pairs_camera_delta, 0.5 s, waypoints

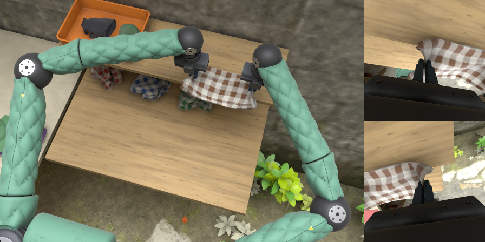R 250 -117 1475, -5 37 93, 96 27 -6, 4. L 41 -167 1500, 9 41 91, 96 22 -19, 7. Base. Camera 1705, 1 -46 -89

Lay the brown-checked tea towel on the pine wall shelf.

R: position x=+100 y=-124 z=+91 rotation rx=+2.8 ry=+1.3 rz=-0.2 grip=-4 | L: position x=+100 y=-125 z=+92 rotation rx=+3.0 ry=+0.8 rz=-0.4 grip=-3 | base forward=+0 left=+0 turn_left=+0.0
